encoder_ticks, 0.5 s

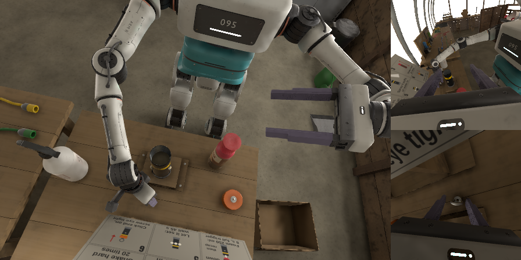R joints 80 15 -97 41 98 -66 -128, 643 -142 25, 10 18 -98, -46 -86 -21, 62. L joints 81 49 -43 86 134 -88 136, 454 129 468, -8 -90 -43, -100 9 0, 90. Torso joints 344. Base. Camera 712 -51 845, -42 4 -91, -18 97 13
2954,2219,940,2518,3167,1296,597,62,2972,2603,1560,3031,3568,1047,3596,90,344,0,0,2048

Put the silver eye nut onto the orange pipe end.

2953,2220,941,2519,3166,1296,597,0,2971,2603,1560,3031,3568,1047,3596,90,344,0,0,2048
